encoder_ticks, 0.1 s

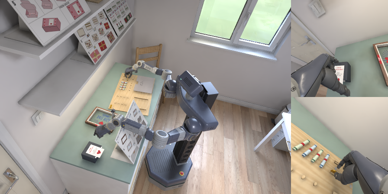R joints 101 81 -83 52 101 -54 -34, 344 -749 55, 7 -3 -100, 92 -38 8, 5, tips 15 32 124, 16 61 126, 6 44 74, -10 40 66, -22 39 59. L joints 13 111 -105 53 98 -55 41, 691 42 202, 1 -14 -99, -100 8 -2, 64, tips 15 7 125, 15 -101 125, 6 -44 74, -9 -40 66, -21 -40 60. Torso joints 479. Base. Camera 694 877 1422, -24 -67 -70, -96 25 9
3194,2971,1104,2639,3192,1439,1660,5,15,32,124,16,61,126,6,44,74,-10,40,66,-22,39,59,2198,3306,849,2652,3168,1418,2511,64,15,7,125,15,-101,125,6,-44,74,-9,-40,66,-21,-40,60,479,0,0,2048

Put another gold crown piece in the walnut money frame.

3189,2951,1112,2624,3196,1441,1628,5,15,32,124,15,60,126,6,43,74,-10,40,66,-21,39,59,2198,3306,849,2652,3168,1418,2511,64,16,7,124,15,-101,125,6,-44,75,-9,-40,67,-21,-40,60,479,0,0,2048
